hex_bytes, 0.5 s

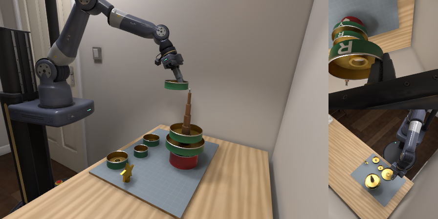R 81 92 766, 45 86 -23, 46 -1 89, 4. Camera 1177, 2 28 96, 100 -6 0

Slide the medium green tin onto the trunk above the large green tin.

3F942085D79980672BFEF
